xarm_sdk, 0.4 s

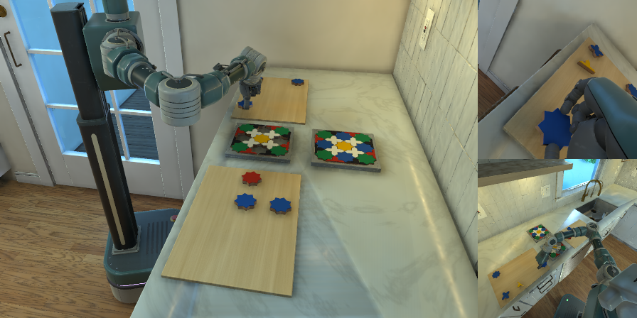R 446 -122 43, 1 0 -100, 13 99 1, 25, tips 16 19 107, 16 75 107, 6 43 65, -10 41 58, -21 40 52. Base. Camera 246 -1253 610, 13 81 -57, 99 -16 -1
arm.set_servo_cartesian([446.1, -122.1, 42.9, 179.7, 0.6, 172.6])
arm.set_gripper_position(221)
arm.move_thumb(16.2, 19.2, 106.9)
arm.move_index(16.5, 74.8, 107.3)
arm.move_middle(6.5, 43.5, 65.5)
arm.move_ring(-9.8, 40.7, 57.7)
arm.move_little(-21.4, 40.4, 52.4)
base.move(0.0, 0.0, 0.0)

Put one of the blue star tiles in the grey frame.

arm.set_servo_cartesian([428.0, -211.5, 55.4, 179.9, 0.4, 178.0])
arm.set_gripper_position(92)
arm.move_thumb(16.5, 25.8, 105.4)
arm.move_index(17.4, 68.6, 105.3)
arm.move_middle(6.5, 44.0, 63.8)
arm.move_ring(-10.6, 41.9, 56.3)
arm.move_little(-21.1, 40.7, 51.9)
base.move(-0.2, -0.1, 0.0)
